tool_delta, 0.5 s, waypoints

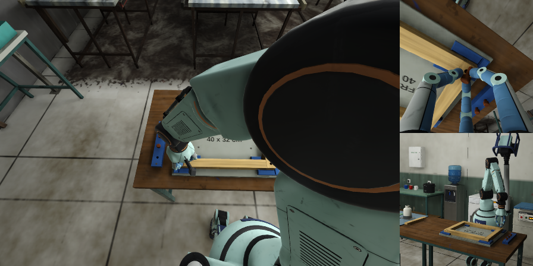R -68 598 205, 0 100 0, -100 0 1, 15, tips 0 -16 147, 13 8 147, -14 8 147. Base. Camera 669, 0 88 48, 100 0 0

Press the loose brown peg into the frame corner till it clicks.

R500500500500500500485t500506498i492495496m508495496 B500500500
